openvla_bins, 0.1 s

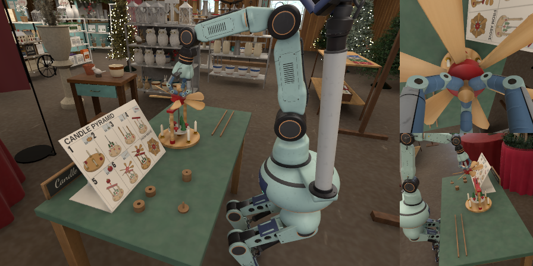R -96 -174 1010, -23 82 52, -70 -51 50, 11, tips 0 -13 131, 11 6 131, -12 7 131. Base. Camera 624, 2 -88 -47

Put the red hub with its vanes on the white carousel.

126 115 141 125 141 128 0 128 128 128 128 128 128 128 128 128 128 128 128
